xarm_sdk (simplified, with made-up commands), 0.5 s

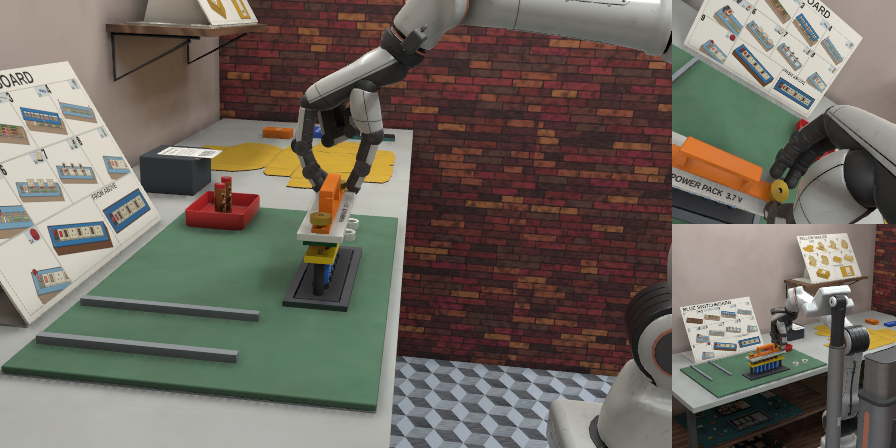R 542 -63 131, -1 -1 -100, 98 -18 -1, 26, tips 21 42 176, 34 90 178, 8 89 177, -15 61 80, -31 59 72. Base. Camera 439 895 368, 10 -95 -30, -99 -12 4
arm.set_servo_cartesian([541.9, -63.0, 131.4, -179.5, 0.6, 79.4])
arm.set_gripper_position(164)
arm.move_thumb(20.6, 42.2, 176.4)
arm.move_index(33.9, 90.5, 177.9)
arm.move_middle(8.4, 89.0, 177.3)
arm.move_ring(-14.6, 60.9, 79.6)
arm.move_little(-31.1, 59.3, 72.1)
base.move(0.0, 0.0, 0.0)

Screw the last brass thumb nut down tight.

arm.set_servo_cartesian([541.9, -63.8, 132.1, -180.1, 0.3, 115.3])
arm.set_gripper_position(178)
arm.move_thumb(20.7, 41.9, 176.4)
arm.move_index(33.9, 91.5, 177.9)
arm.move_middle(8.4, 90.9, 177.2)
arm.move_ring(-14.5, 58.5, 89.7)
arm.move_little(-29.4, 54.9, 82.2)
